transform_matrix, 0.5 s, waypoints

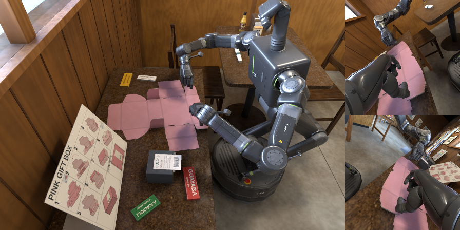R 431 -156 53, 0 24 -97, 0 97 24, 26, tips 16 18 107, 17 75 108, 6 43 74, -10 40 66, -21 39 60. L 432 98 54, 0 -25 -97, 1 97 -25, 26, tips 16 -18 106, 17 -75 108, 6 -44 75, -10 -40 66, -22 -39 59. Base. Camera 690 922 899, -10 -71 -70, -99 15 0
right matrix: -1.000 0.004 0.000 0.431 0.004 0.970 0.243 -0.156 0.001 0.243 -0.970 0.053; gripper: 0.026; thumb: 0.016 0.018 0.107; index: 0.017 0.075 0.108; middle: 0.006 0.043 0.074; ring: -0.010 0.040 0.066; little: -0.021 0.039 0.060
left matrix: -1.000 0.007 0.001 0.432 0.006 0.969 -0.247 0.098 -0.003 -0.247 -0.969 0.054; gripper: 0.026; thumb: 0.016 -0.018 0.106; index: 0.017 -0.075 0.108; middle: 0.006 -0.044 0.075; ring: -0.010 -0.040 0.066; little: -0.022 -0.039 0.059
base: 0.000 0.000 0.000

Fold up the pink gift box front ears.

right matrix: -1.000 0.004 0.000 0.431 0.004 0.993 0.120 -0.110 0.001 0.120 -0.993 0.055; gripper: 0.025; index: 0.016 0.076 0.107
left matrix: -1.000 0.007 0.002 0.431 0.006 0.993 -0.122 0.053 -0.003 -0.122 -0.993 0.056; gripper: 0.027; index: 0.017 -0.076 0.108; middle: 0.007 -0.044 0.075; little: -0.021 -0.039 0.060
